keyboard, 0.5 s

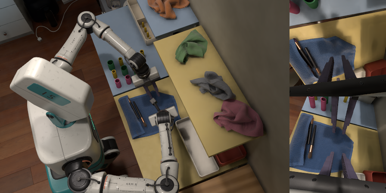R -31 1429 665, -2 85 53, 93 -17 31, 28. L -72 1431 764, 24 95 -19, 93 -17 31, 28. Base. Camera 1515, -8 88 47, 100 9 0

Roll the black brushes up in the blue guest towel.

R> a67 f3 s9 k2 q3 j4 z37 L> a64 f4 s17 q3 j5 z39
